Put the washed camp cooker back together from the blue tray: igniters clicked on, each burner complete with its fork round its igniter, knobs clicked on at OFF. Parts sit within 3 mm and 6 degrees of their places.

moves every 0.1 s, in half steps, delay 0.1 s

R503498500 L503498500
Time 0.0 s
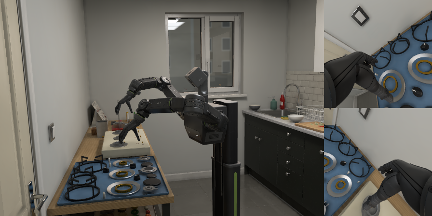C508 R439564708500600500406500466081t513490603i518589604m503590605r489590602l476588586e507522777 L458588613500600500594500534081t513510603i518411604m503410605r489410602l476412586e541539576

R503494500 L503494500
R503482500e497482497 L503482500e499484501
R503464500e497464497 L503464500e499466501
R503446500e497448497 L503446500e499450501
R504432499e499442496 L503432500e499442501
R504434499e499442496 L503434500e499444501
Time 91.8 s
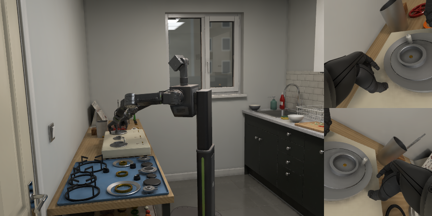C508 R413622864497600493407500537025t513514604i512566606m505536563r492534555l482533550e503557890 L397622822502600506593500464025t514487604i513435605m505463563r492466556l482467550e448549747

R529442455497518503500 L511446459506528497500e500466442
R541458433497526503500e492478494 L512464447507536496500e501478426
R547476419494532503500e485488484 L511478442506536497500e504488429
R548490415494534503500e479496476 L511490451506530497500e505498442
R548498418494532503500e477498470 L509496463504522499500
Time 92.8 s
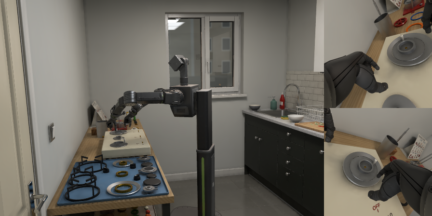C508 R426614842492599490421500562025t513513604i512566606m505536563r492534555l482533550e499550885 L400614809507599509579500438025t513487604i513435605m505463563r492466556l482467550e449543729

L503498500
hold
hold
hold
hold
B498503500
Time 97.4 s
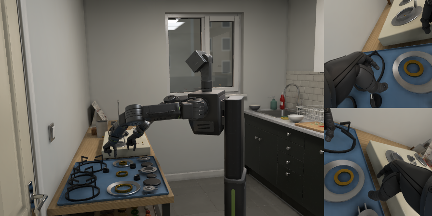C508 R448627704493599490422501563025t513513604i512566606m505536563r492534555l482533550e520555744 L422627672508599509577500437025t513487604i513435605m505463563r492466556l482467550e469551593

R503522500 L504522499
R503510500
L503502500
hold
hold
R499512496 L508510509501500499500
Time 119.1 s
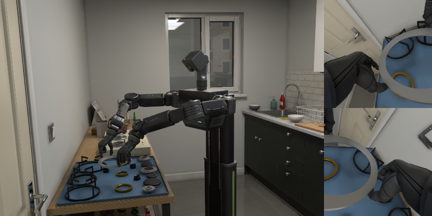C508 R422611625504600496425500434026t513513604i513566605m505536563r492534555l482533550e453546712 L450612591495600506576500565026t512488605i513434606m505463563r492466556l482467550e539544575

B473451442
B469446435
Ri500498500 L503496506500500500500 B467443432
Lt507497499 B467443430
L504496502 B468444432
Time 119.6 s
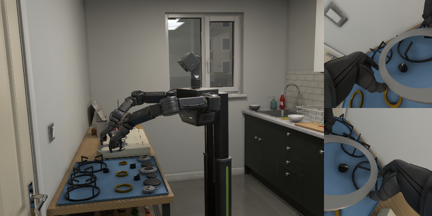C508 R410611694503600494412500453026t513513605i513566605m505536563r492534555l482533550e459546767 L430611655497600506588500547026t512487605i513434606m505463563r492466556l482467550e515544615

B470447436
B474453443
Rt506502500 Lt507498500 B478460452
B483469463
Lt508498500i501501499 B489480476
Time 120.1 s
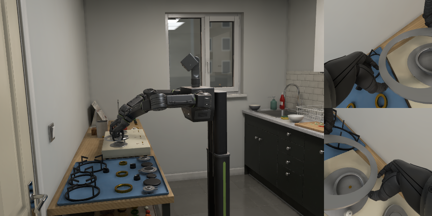C508 R414611757502600493404500472026t512513605i512565605m505536563r492534555l482533550e478546820 L425611715498600506596500527025t512487604i513434606m505463563r492466556l482467550e499544660

B496492489
Lt508498500
Ri501499500 Li500501500
hold
hold
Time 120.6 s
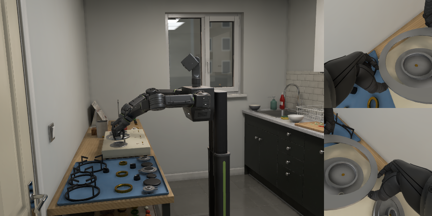C508 R415611763502600494403500475026t513513605i512566605m505536563r492534555l482533550e483546830 L425611721498600507597500524025t513487604i513434605m505463563r492466556l482467550e497544669

Lt508499500
hold
Rt506502499
hold
hold
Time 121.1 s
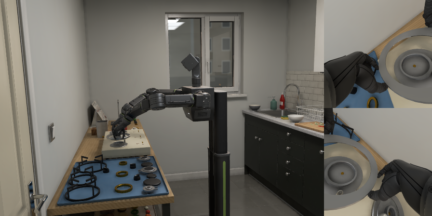C508 R415611765502600494403500475025t513513604i513566605m505536563r492534555l482533550e483546830 L426611722498600506597500524026t513487604i513434605m505463563r492466556l482467550e497544669

Ri501498500 Li500501501
hold
Rt506502500
hold
Rt506501501 Lt507498501
hold
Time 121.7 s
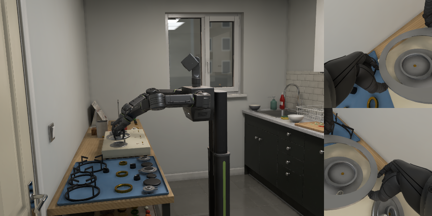C508 R415611765502600494403500475025t513513604i513566605m505536563r492534555l482533550e483546830 L426611722498600506597500524026t513487604i512435606m505463563r492466556l482467550e497544669

R504504496 L503506506
R506512497 L504514507t508498500i501501499
R506522497 L504524507
R506528497 L504528507
R504532496i500498500 L503532506
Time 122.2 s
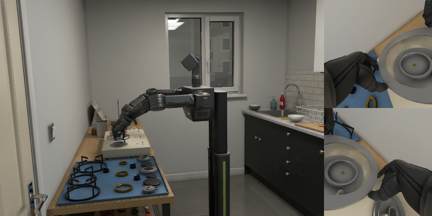C508 R416613765502600494403500475026t513513605i513566605m505536563r492534555l482533550e483547830 L426613722498600507597500524026t512487605i513435605m505463563r492466556l482467550e496545669

R504534496t506502500 L504534504t508498499
R504534493 L503536503
R506536494 L503534503i500501500
R506534494 L503534503
R504532496i501498500 L503532503
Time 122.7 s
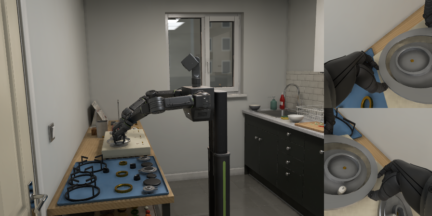C508 R416621765502600494403500475026t512513605i512566605m505536563r492534555l482533550e483551829 L426620723498600506597500524025t513487604i513435605m505463563r492466556l482467550e496550671

R503528494 L503528503
R503522494 L504524504
L503514503
Rt506502499 Li500500501e495500513
hold
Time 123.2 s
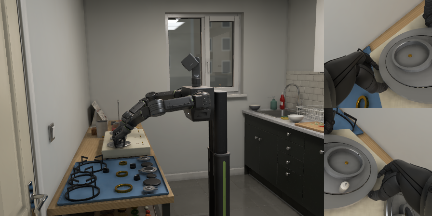C508 R416626765502600494403500475025t512513605i512566605m505536563r492534555l482533550e482554828 L426626723498600506597500524025t513487604i513435605m505463563r492466556l482467550e496554672

hold
hold
hold
R504498499t506502500 L503498500t507499500i500501499
R503498503 L504496496
R503496509 L504496490
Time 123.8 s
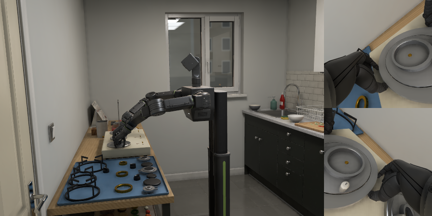C508 R416627765502600494403500475025t513513604i513566605m505536563r492534555l482533550e482554828 L426626723498600507597500524025t513487604i512434606m505463563r492466556l482467550e496553672

R503496511500502500500 L506494486i500499500
R503494511t504501501 L506494486
R501492510t502500501i500501500e499490499 L506492489t502500500
R500484506t500500501 L506484492t499500500
R501474504t496499500 L503474494t495501500
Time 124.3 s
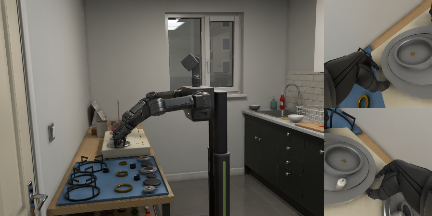C508 R416626767502600494403500476023t518514605i513564605m505536563r492534555l482533550e483554830 L426626721498600507597500524025t519486604i512434605m505463563r492466556l482467550e497552670

R501462501t495499500 L503462497t494501500
R503450500 L503450497
R503434500 L504434499
R504422499 L503422497
R503420500 L504420499
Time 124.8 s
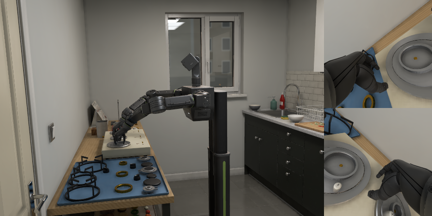C508 R415618768501600494403500476024t513514605i513565605m505536563r492534555l482533550e484549831 L426618720498600507597500524025t513487604i512434605m505463563r492466556l482467550e497548668

R504428499 L501428499
R503444497 L503444500e503466500
R503458497e500478497 L501460499e501476501
L501476499
R501486499
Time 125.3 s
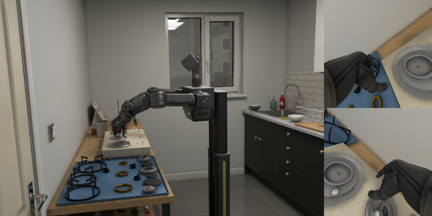C508 R415605768501600494403500476024t513513605i513565605m505536563r492534555l482533550e485544833 L427605720498600507597500524026t513487604i512434605m505463563r492466556l482467550e498540666

hold
L504498499
R503498500
hold
Rt500498500i499503500
Rt499488500i500515498m500501509r500501504l500500501
Rt499476498i502530493m498522529r499506523l500500513
